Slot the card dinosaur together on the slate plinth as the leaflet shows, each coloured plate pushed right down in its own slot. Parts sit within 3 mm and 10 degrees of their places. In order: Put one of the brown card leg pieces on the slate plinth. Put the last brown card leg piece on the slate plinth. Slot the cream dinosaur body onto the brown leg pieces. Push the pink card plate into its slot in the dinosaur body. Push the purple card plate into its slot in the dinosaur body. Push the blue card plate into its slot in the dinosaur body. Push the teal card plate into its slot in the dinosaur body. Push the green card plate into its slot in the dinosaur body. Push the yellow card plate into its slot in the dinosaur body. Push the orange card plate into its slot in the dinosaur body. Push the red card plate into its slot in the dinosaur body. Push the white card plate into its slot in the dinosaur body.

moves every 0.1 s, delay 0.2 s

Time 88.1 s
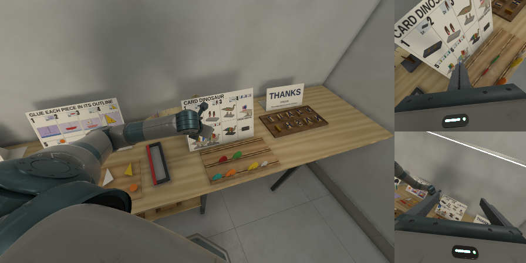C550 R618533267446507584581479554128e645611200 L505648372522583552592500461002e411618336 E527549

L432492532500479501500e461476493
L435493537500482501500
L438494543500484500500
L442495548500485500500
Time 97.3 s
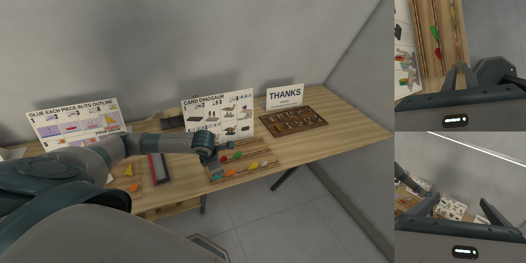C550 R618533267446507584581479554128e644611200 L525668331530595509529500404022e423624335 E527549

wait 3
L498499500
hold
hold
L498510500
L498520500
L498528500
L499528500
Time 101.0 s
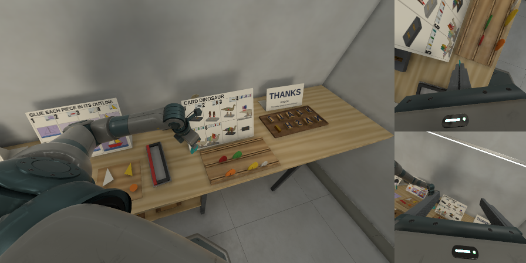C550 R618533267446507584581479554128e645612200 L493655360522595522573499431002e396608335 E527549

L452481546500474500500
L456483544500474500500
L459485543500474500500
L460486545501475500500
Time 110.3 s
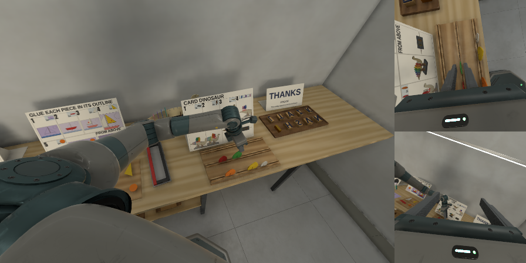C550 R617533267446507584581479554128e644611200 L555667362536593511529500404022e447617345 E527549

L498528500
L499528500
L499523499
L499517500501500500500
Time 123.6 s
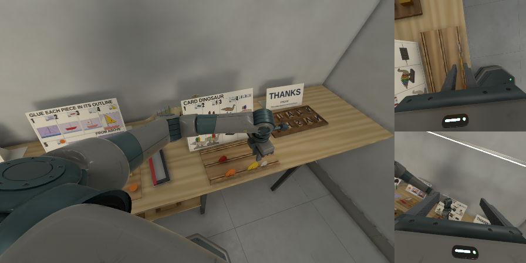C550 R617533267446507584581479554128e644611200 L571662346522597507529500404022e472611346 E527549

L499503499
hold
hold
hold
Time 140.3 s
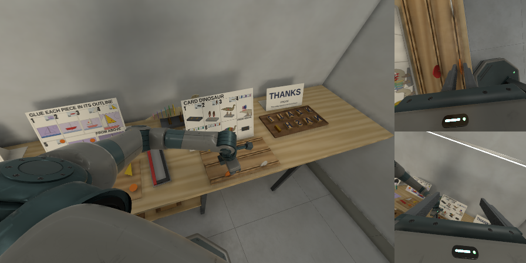C550 R617533267446507584581479554128e644611200 L542679337524597507528500404005e441621342 E527549

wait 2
L498485500e502492507
L495471502
L484458509500499500500
L472455516499497500500
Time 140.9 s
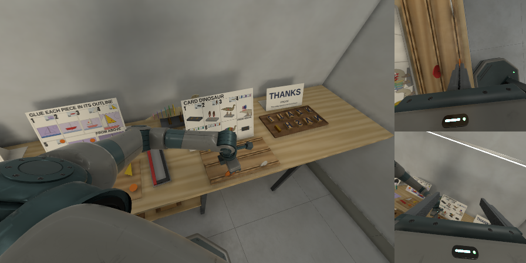C550 R617533267446507584581479554128e644611200 L542678337524597507528500404002e442621342 E527549

L465463520499490500500
L464472522500483500500
L458478525500478500500
L451478530500475501500
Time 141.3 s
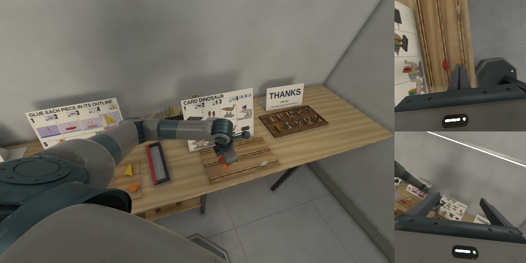C550 R617533267446507584581479554128e644611200 L535665341524597508532500405002e436614347 E527549

L444476535500475500500
L439476538500475500500
L437475539500475500500
L437475539500475501500
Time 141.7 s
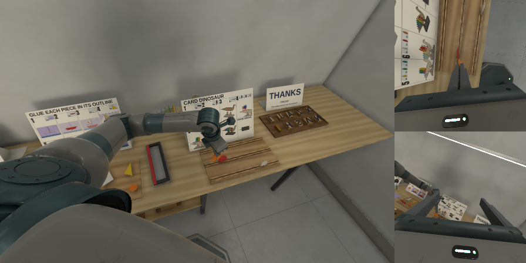C550 R618533267446507584581479554128e644611200 L521658350521597513555500416002e424610347 E527549

L437475538500475501500
L438475538500475501500
L439476538500475500500
L442477539500475500500
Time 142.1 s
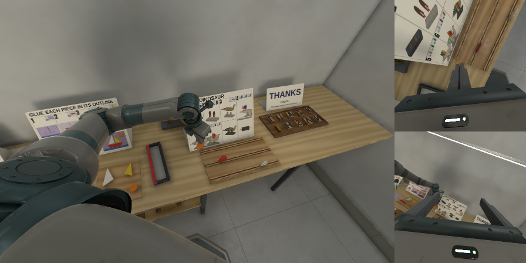C550 R618533267446507584581479554128e645611200 L501650362517597518576499435002e407602345 E527549

L447479539500474500500
L453481540500474501500
L458482542501475501500e485481499
L462483545501476501500
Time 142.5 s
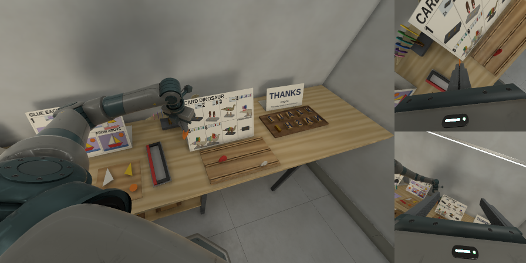C550 R618533267446507584581479554128e645611200 L483643375511597522591499458002e394594342 E527549

L466484553501477500500
L471486560501478500500
L480488567501479500500
L489492570501480500500
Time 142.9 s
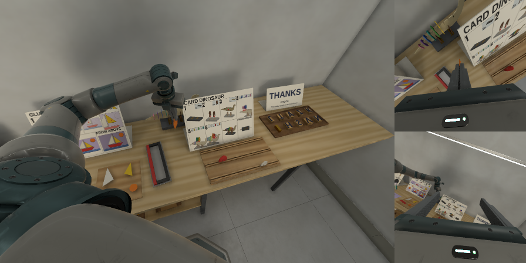C550 R618533267446507584581479554128e645611200 L470638389504597524599500484002e390588342 E527549

L498495572501479500500
L503499572501479501500
L506504566501479501500
L507510557502481501500
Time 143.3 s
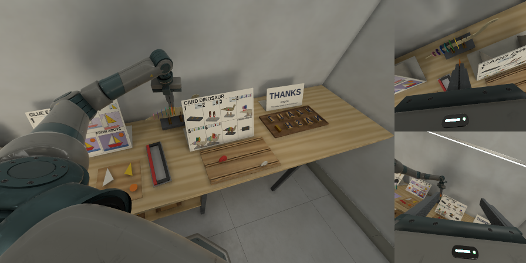C550 R618533267446507584581479554128e645611200 L465635411499597523600499508002e398587347 E527549

L506519545502487501500
L504526533
L502527520
L501521510
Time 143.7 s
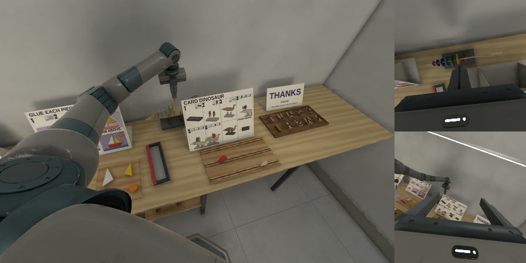C550 R618533267446507584581479554128e645611200 L466637431493597522596500529002e413588354 E527549

L501513503501500500500
hold
hold
hold
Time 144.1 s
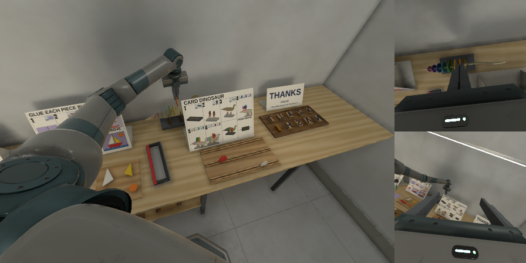C550 R618533267446507584581479554128e645611200 L467645436492597523595500531002e418590355 E527549

hold
hold
hold
L500499498
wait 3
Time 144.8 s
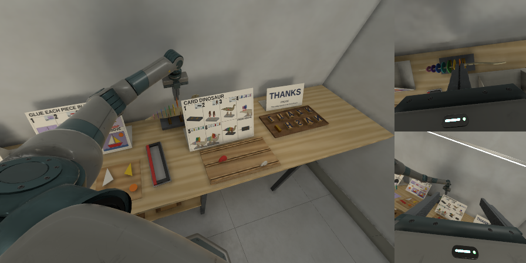C550 R618533267446507584581479554128e645611200 L467646436492597523595500531002e418590355 E527549

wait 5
L500500499
L500502498501501499500
L500505498
L500507498
L499509499
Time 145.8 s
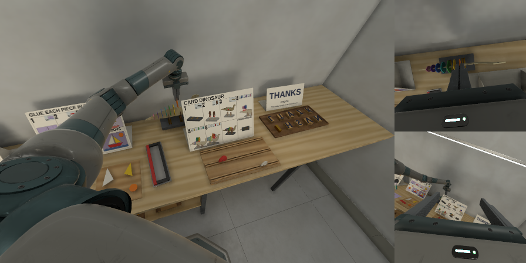C550 R618533267446507584581479554128e645611200 L468646436492597523595500531002e418590355 E527549

L500511499
L499513499
L500513499
L499513499
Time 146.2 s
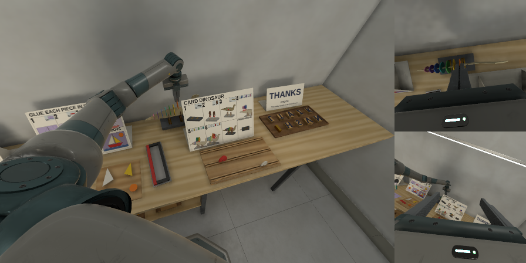C550 R618533267446507584581479554128e645611200 L468649436493597524595499530002e418592354 E527549

L499513499
L499513499
L500513500
L500513500
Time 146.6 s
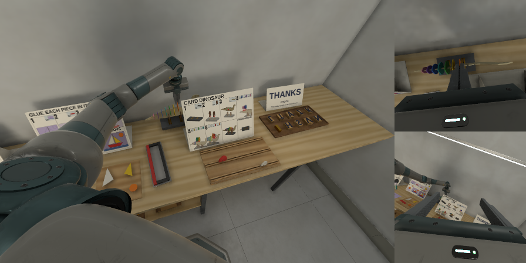C550 R618533267446507584581479554128e645611200 L468653436493597524595499530002e418593354 E527549

L500513499
L499511499
L500508499
hold
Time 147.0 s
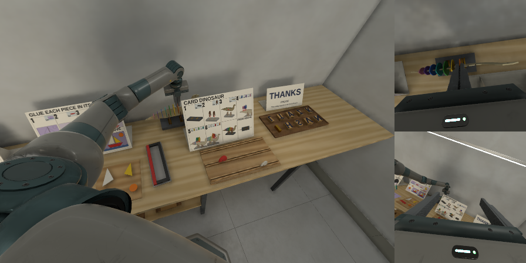C550 R618533267446507584581479554128e645611200 L468658436493597524595499530002e419595353 E527549

hold
hold
L499500499500500500514
L499500499500500500508
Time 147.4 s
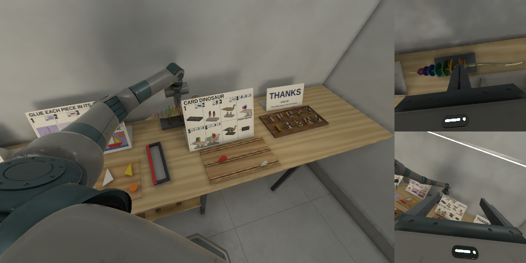C550 R618533267446507584581479554128e645611200 L468660436493597524595499530002e419596353 E527549

hold
hold
L499496499
L499485499
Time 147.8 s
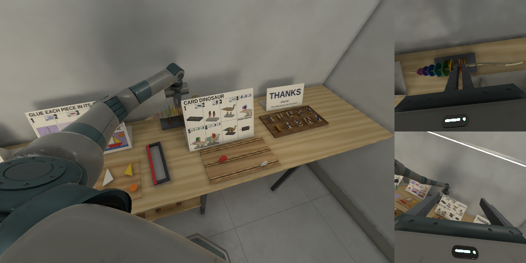C550 R618533267446507584581479554128e645611200 L468660436493597524595499530010e419596353 E527549

L499470499
L499452499
L499439498
L500430495
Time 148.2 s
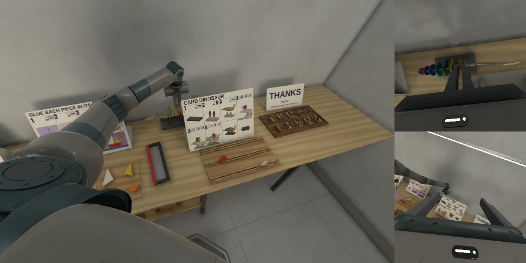C550 R618533267446507584581479554128e645611200 L468657436493597524595499530010e418595353 E527549

L501430489499501500500
L503439478499505500500
L504451468499511501505
L506467458500517500500
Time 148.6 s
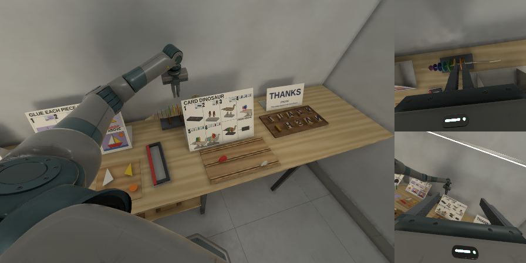C550 R618533267446507584581479554128e645611200 L468637435493597524595499530010e416587356 E527549

L508480451500522500500
L513493444499524500500
L519503439499525500500
L527512438499524500500
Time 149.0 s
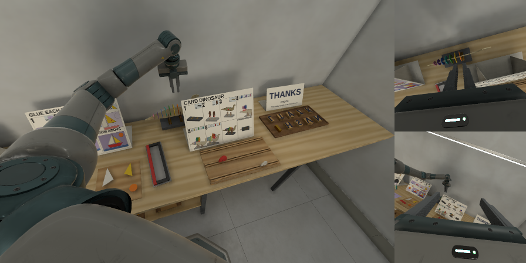C550 R618533267446507584581479554128e645611200 L470623424497597526599499515015e409583354 E527549

L532517441499524500500
L534519449499524500503
L533519457499525500500
L533520462499525500497
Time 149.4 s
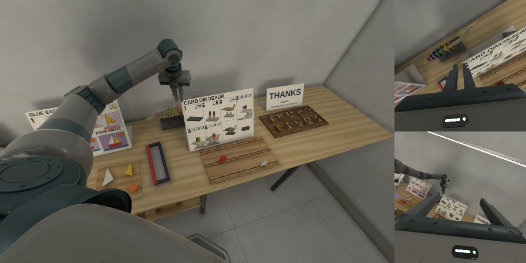C550 R618533267446507584581479554128e645611200 L478625405503597526599500488015e403585351 E527549

L534521464499526500500
L537523464499526500500
L539524464499526500500
L542526464499525500500
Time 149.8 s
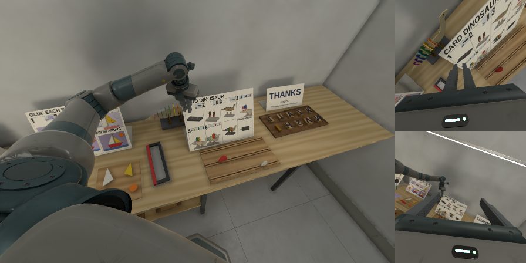C550 R618533267446507584581479554128e645611200 L489632392509597524592500462015e404590350 E527549

L544527463499525500500
L545529463500525500500
L546529463500525499505
L546529462500525499500
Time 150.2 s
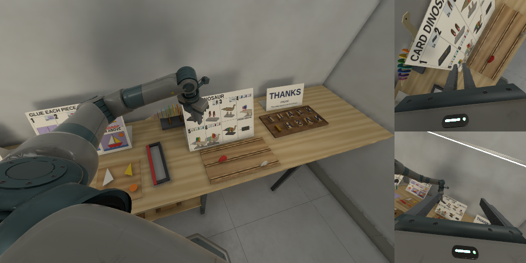C550 R618533267446507584581479554128e645611200 L502640381515597519578500437015e411595351 E527549

L545528463500526499497
L540526466500526500500
L535524470500525500500
L531522474500523500500
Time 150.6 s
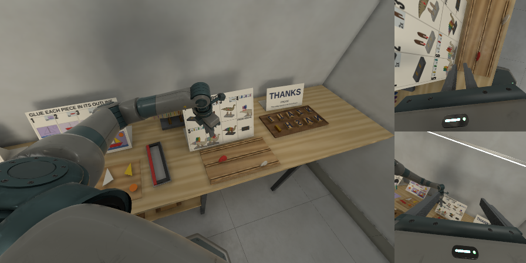C550 R618533267446507584581479554128e645611200 L517650370520597514557500418017e421602351 E527549

L528522476500519499504
L525525479500513499500
L520527482
L514524488
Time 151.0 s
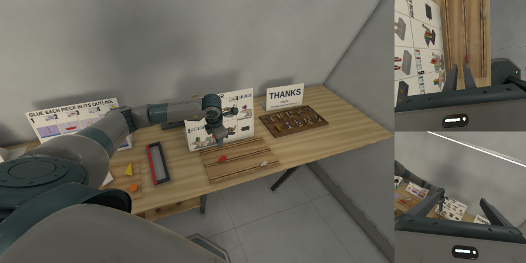C550 R618533267446507584581479554128e645611200 L528658361523597509534501406021e429606351 E527549

L506518494
L502512497
L499508499500500500500
hold
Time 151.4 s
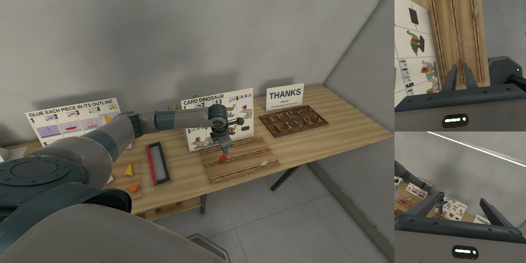C550 R618533267446507584581479554128e644611200 L534666357523597507528500404022e433610349 E527549

hold
hold
hold
hold
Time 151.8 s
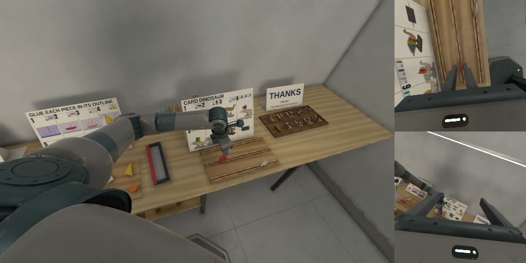C550 R618533267446507584581479554128e644611200 L534668356523597507528500404022e434611348 E527549

hold
L498499500
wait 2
L498509500
L498519501
L498527501
L499528500
L499523499
